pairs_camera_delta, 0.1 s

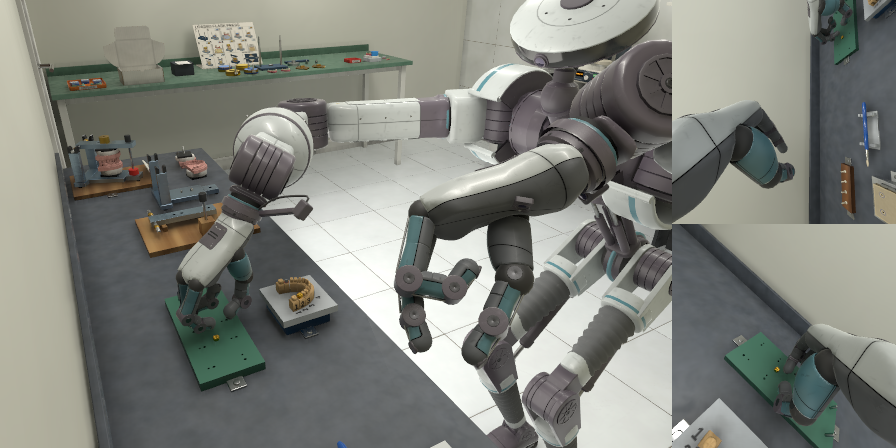R -184 154 816, 0 89 45, -73 31 -61, 6, tips 24 39 133, 26 78 136, 9 55 93. L 91 89 415, -24 93 -29, 96 19 -20, 10, tips 21 -36 153, 23 -80 155, 9 -55 93. Base. Camera 527, 0 -90 -44

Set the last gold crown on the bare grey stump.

R: position x=-3 y=-8 z=-8 rotation rx=+0.0 ry=-6.3 rz=-3.1 grip=+1 thumb thumb_x=+0 thumb_y=+0 thumb_z=+0 middle middle_x=+0 middle_y=+0 middle_z=+0 | L: position x=+0 y=+0 z=+0 grip=-1 thumb thumb_x=+0 thumb_y=+0 thumb_z=+0 index index_x=+0 index_y=+0 index_z=+0 middle middle_x=+0 middle_y=+0 middle_z=+0 | base forward=+0 left=+0 turn_left=+0.0
